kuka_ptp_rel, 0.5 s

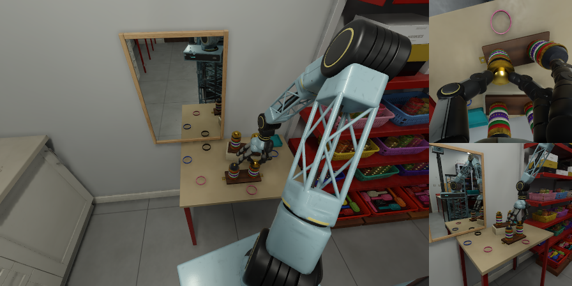R joints 50 39 25 117 -26 30 -68, 563 -271 149, 1 5 -100, 48 88 5, 25, tips 0 -25 175, 30 97 176, 0 24 177, -30 103 173. Torso joints 542. Base. Camera 15 175 956, 66 -24 -71, -34 -94 0

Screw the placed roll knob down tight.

PTP_REL {A1 -12.14, A2 -2.98, A3 -14.31, A4 1.77, A5 14.87, A6 -5.07, A7 38.33}
GRIP(10.0)
SET_thumb({thumb_x 0.0, thumb_y 1.2, thumb_z -0.5})
SET_ring({ring_x 0.0, ring_y -3.1, ring_z 1.5})
